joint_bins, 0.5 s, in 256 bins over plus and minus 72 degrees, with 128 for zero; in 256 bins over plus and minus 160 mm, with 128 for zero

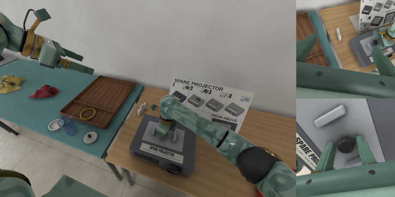R joints 60 -2 -75 70 88 -110 -155, 446 56 119, 1 0 -100, 98 -21 1, 42. L joints 7 68 33 124 123 -98 -154, 418 376 458, 63 -41 -65, -54 -84 1, 110. Torso joints 390. Base. Camera 126 28 670, 67 24 -70, 34 -94 0

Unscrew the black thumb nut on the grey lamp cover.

127 127 129 127 128 126 232 98 128 128 128 128 128 128 128 255 128 128 128 128
